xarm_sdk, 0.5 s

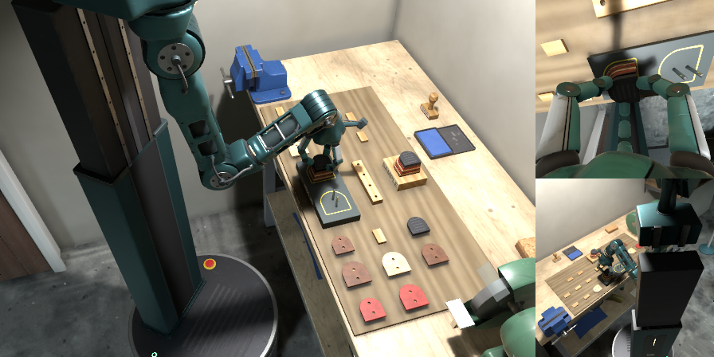R 305 250 937, 0 0 -100, -1 -100 0, 42, tips 0 -29 152, 24 14 151, -26 15 152. Base. Camera 550 -613 1870, -28 60 -75, 91 41 -1
arm.set_servo_cartesian([304.5, 249.7, 937.0, 180.0, -0.1, -0.6])
arm.set_gripper_position(239)
arm.move_thumb(0.0, -29.4, 152.2)
arm.move_index(24.4, 14.1, 151.4)
arm.move_middle(-25.7, 14.8, 151.7)
base.move(0.0, 0.0, 0.0)

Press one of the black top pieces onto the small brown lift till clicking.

arm.set_servo_cartesian([304.6, 249.0, 919.0, 179.9, -0.1, 0.2])
arm.set_gripper_position(154)
arm.move_thumb(0.0, -2.5, 139.3)
arm.move_index(-3.5, -3.8, 134.3)
arm.move_middle(3.3, -7.2, 133.7)
base.move(-0.1, 0.0, 0.0)
